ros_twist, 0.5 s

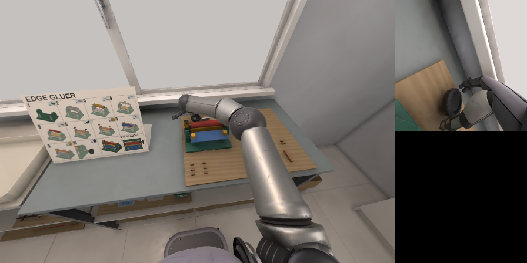R 685 -82 824, 0 -34 -94, 100 -1 0, 70, tips 13 -2 104, 20 80 106, 5 81 105, -8 34 55. Base. Head -8 49. Camera 129 -13 1331, 65 -10 -75, -15 -99 0

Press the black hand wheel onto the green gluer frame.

twist: {linear: {x: 0.000, y: 0.000, z: -0.002}, angular: {x: 0.00, y: 0.00, z: 0.00}}
gripper: {position: 0.047}
thumb: {thumb_x: 0.000, thumb_y: 0.025, thumb_z: 0.000}
index: {index_x: 0.001, index_y: -0.021, index_z: 0.000}
middle: {middle_x: 0.000, middle_y: -0.024, middle_z: 0.000}
ring: {ring_x: 0.000, ring_y: 0.000, ring_z: 0.000}
cmd_vel: {linear: {x: 0.000, y: 0.000}, angular: {z: 0.000}}
head: {pan: 0.00, tilt: 0.00}
